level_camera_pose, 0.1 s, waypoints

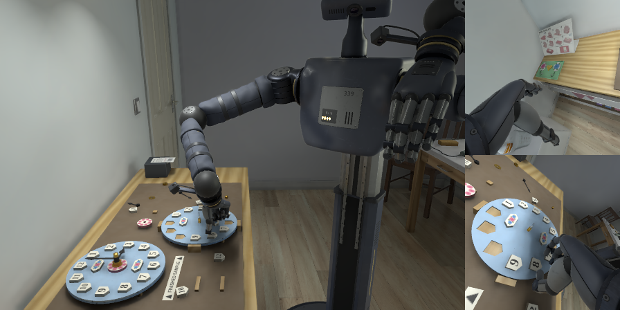R -76 540 927, -1 100 -2, 17 2 98, 20, tips 17 22 107, 17 71 108, 7 44 68, -10 42 60, -22 41 54. L 274 151 513, 0 100 0, 66 0 75, 96, tips 15 12 123, 21 -106 124, 4 -106 125, -12 -107 122, -28 -104 102. Base. Camera 607, -1 30 95, 100 2 0
R481635482499600498517502598020t500500500i500500500m500500500r500500500l500500500 L568538378500600500566500575096t500500500i500500500m500500500r500500500l500500500 B500500500

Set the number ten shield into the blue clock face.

R481629482499600499552501585021t500500501i501500500m500500506r500499503l500499504
